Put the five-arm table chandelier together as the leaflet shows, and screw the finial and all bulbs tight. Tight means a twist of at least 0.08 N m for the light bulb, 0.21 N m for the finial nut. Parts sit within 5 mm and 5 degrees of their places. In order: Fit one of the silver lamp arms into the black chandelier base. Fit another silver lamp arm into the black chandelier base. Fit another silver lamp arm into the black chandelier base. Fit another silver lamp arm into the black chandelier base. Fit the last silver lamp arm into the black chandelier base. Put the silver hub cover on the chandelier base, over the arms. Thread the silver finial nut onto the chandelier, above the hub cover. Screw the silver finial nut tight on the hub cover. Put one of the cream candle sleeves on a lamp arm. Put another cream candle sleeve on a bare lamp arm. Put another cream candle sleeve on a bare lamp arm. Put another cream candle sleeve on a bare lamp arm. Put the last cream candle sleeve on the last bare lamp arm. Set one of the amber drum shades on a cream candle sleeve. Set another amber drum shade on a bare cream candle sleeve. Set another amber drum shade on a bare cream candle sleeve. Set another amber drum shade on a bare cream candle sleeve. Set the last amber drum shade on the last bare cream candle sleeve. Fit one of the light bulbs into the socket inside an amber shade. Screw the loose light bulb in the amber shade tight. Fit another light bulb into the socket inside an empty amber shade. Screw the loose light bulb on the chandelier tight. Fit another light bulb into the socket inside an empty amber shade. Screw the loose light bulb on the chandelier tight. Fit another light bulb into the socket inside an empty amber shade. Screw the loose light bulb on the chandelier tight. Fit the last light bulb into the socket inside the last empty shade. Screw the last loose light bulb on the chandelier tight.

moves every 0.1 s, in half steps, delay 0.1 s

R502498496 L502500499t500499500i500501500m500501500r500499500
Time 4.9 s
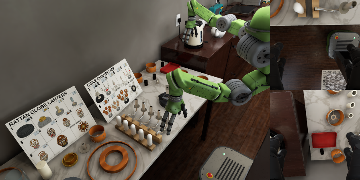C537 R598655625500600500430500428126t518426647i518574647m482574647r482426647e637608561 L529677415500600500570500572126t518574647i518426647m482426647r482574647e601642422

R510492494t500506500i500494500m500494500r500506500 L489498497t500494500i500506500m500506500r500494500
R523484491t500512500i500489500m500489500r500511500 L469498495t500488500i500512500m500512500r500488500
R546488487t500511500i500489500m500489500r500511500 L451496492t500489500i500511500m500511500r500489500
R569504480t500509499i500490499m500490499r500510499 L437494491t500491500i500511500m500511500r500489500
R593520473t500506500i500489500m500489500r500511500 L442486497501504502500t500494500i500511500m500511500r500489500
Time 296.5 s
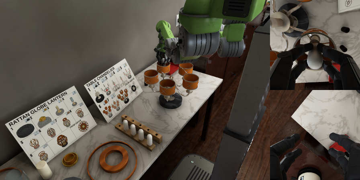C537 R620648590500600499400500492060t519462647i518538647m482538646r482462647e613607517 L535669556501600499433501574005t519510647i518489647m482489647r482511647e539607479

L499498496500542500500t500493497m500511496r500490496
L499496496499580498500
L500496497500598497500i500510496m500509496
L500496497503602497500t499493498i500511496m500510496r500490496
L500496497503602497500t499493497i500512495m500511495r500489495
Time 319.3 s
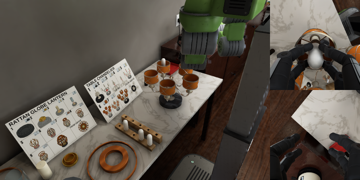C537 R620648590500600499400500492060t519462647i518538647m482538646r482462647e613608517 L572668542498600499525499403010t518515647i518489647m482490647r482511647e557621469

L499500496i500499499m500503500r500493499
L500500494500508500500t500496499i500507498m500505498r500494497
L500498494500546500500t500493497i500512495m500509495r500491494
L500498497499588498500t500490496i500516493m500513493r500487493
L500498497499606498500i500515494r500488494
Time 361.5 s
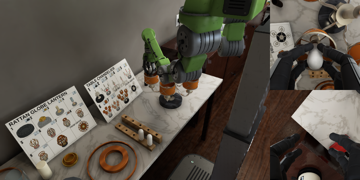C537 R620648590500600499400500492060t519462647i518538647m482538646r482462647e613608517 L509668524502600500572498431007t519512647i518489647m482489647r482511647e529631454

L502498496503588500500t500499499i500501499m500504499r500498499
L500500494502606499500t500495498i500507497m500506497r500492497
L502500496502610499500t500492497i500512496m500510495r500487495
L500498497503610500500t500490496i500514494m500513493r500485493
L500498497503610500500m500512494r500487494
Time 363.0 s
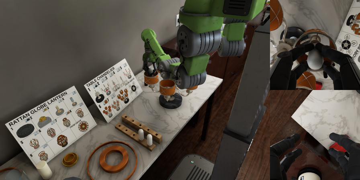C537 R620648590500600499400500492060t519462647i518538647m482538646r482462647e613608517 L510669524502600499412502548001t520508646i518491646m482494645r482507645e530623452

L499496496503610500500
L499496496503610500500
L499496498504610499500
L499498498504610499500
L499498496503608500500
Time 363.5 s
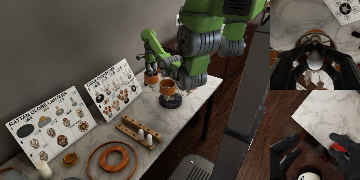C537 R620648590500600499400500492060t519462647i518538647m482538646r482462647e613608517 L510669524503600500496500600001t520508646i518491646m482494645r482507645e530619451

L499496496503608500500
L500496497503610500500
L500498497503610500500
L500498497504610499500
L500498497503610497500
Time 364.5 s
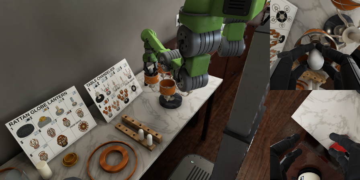C537 R620648590500600499400500492060t519462647i518538647m482538646r482462647e613608517 L509669524502600500598498481002t520508646i518491646m482494645r482508645e530611450

Lt499509501i500492501m500488502r500510501
Lt499508501i500493501m500490501r500510501
Lt499503501i500497501m500496501r500504501
Li500499500
Lt500499500r500499500
Lm500501500
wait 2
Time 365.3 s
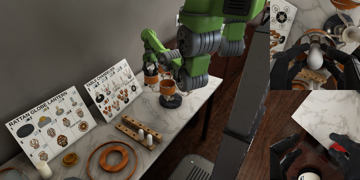C537 R620648590500600499400500492060t519462647i518538647m482538646r482462647e613608517 L509669524502600500598498480020t518518647i518482646m482482647r482518647e530611450

L500498497500458500500
L500498497499416498500
L500498497497400500500
L500498497497398500500
L502500496498398501500
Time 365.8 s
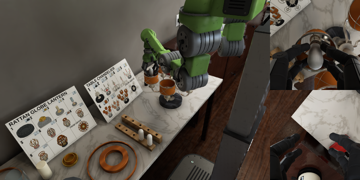C537 R620648590500600499400500492060t519462647i518538647m482538646r482462647e613608517 L509669524502600500593498538020t518518647i518482646m482482647r482518646e530613450

L502500496498400501500
L500498497497400500500
L500498497497398500500
L499498496498398501500
L500500497498398501500
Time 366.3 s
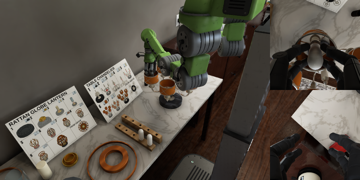C537 R620648590500600499400500492060t519462647i518538647m482538646r482462647e613608517 L509669524502600500524500597020t518518647i518482646m482482647r482518646e530617451

L500500497497398500500
L500498497499398498500t500497500i500502500m500503500r500497500
L500498497500398500500t500494500i500504500m500505500r500495500
L502498496497406500500i500504500m500505500
L502498496497442500500t500494500i500505500m500505500r500495500
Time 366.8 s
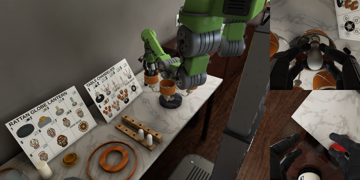C537 R620648590500600499400500492060t519462647i518538647m482538646r482462647e613608517 L509669524502600500435501576013t518514647i518485646m482486647r482515647e530622451

L500498497500478500500t500494500i500505500m500505500r500495500
Lt500494500i500505500m500501500r500499500
Lt500494499i500505500r500501500
L500500497500510500500t500496498i500504498m500506498r500495498
L500500497500548500500t500494496i500508496m500511495r500490496
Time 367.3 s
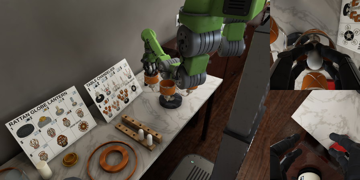C537 R620648590500600499400500492060t519462647i518538647m482538646r482462647e613608517 L509669524502600500423502564002t519508647i518490647m482488647r482512647e530623451

L500498497503588500500i500508496m500511496r500489496
L500498497503608500500t499494497i500508496m500511495
L499498496503612500500t499494497i500509496m500511495r500489495
L500498494503612500500t499493497i500511496m500512495r500488495
L500498497503612500500i500511495m500513494r500487494
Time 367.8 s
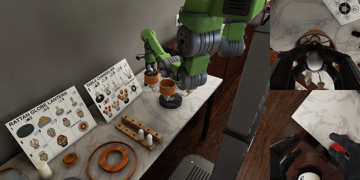C537 R620648590500600499400500492060t519462647i518538647m482538646r482462647e613608517 L509669524502600500497500600000t519506646i518491646m482491646r482510646e530620451

L500498497503614500500r500487495
L500498497503612500500
L500498497503612500500m500512495
L500496497503614500500
L500496497504614499500i500509497m500508497r500490496
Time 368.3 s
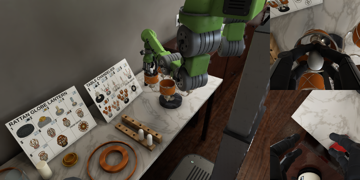C537 R620648590500600499400500492060t519462647i518538647m482538646r482462647e613608517 L509669524502600500585499552000t520505645i518492645m482495645r482508646e530616450

L499498496503608500500i500509496
L500498494502582499500t498494498i500511496m500508497r500488495
L502498496500552500500t498495498i500512495m500508496r500486494
L500498497500526500500
Lt498496498i500514494r500485494
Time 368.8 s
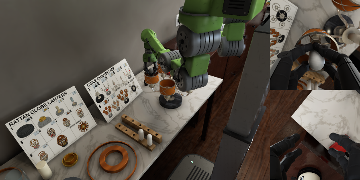C537 R620648590500600499400500492060t519462647i518538647m482538646r482462647e613608517 L509669524502600500598498482000t521501644i518490646m482499644r482510647e530612450

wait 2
L500498494
hold
Lt499498499i500507497m500503498r500492497
Lt500501500i500501500m500499500r500499500
Li500499500r500501500
Lt499502500i500499500m500498500r500502500
Lt499503500i500498499m500497500r500502499
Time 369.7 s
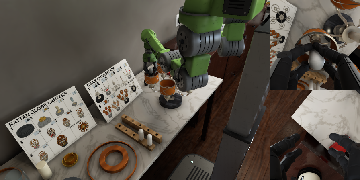C537 R620648590500600499400500492060t519462647i518538647m482538646r482462647e613608517 L509669524502600499598498480000t522501644i518488647m482498644r482512647e530612450

Lt499504500m500496500r500502499
Lt498515502i500493500m500486502r500507500
Lt497518503m500482503r500505500
Lt497518502i500497500m500481503r500503500
Lt498507501m500489502
Lt499499500i500501500m500499501
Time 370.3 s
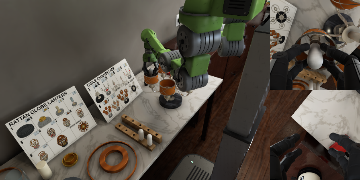C537 R620648590500600499400500492060t519462647i518538647m482538646r482462647e613608517 L509669524502600500598498480022t519520646i518482646m482482646r482518647e530612450

Lt500496500m500503500
Lm500504500
Lt500498500
hold
L500490497500494500500t500502500i500497500m500498500r500502500
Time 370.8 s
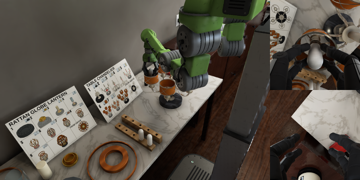C537 R620648590500600499400500492060t519462647i518538647m482538646r482462647e613608517 L509669524502600499598498480019t518518646i518483646m482482647r482518647e530612450

L500476497500482500500
L500460497500468500500i500498500
L502448496500458500500
L500442494500460500500
L499444493500470500500
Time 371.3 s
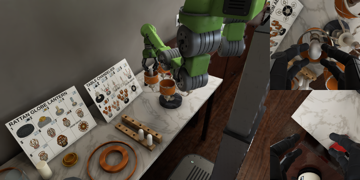C537 R620648590500600499400500492060t519462647i518538647m482538646r482462647e613608517 L509660524502600500600498505024t518520646i518480646m482480647r482520647e530609450

L495456488498474501500
L492470478497468500500
L483488465499458498500
L475508453500444500500
L471524443498432501500
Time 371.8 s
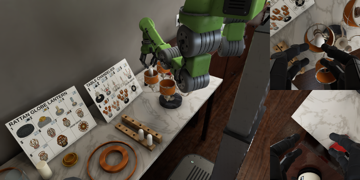C537 R620648590500600499400500492060t519462647i518538647m482538646r482462647e613608517 L506652519502600501593498538024t518520646i518480646m482480647r482520647e530606448

L469530437497426500500
L469532434497422500500
L468534433497420500500
L466534434497420500500
L466534434498420501500
